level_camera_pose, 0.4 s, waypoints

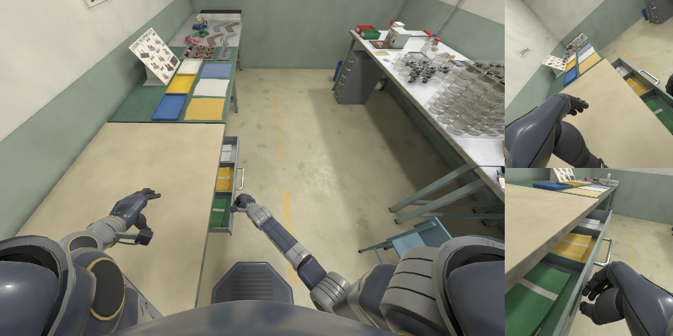R -79 788 325, -50 87 1, 1 0 100, 8, tips 15 36 125, 21 59 125, 4 58 125, -13 59 122, -28 61 110. L -315 517 192, -1 99 17, 7 17 -98, 96, tips 15 12 123, 21 -106 124, 4 -106 125, -13 -107 122, -28 -104 102. Base. Head 0 54. Camera 1519, 0 81 58, 100 0 0
R480697331450587501501500600008t500500500i500500500m500500500r500500500l500500500 L421629298499599517507517402096t500500500i500500500m500500500r500500500l500500500 B500500500 E500500

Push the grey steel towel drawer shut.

R470697331450586501501500600009i500502501 Li500499500r500501501 E501500
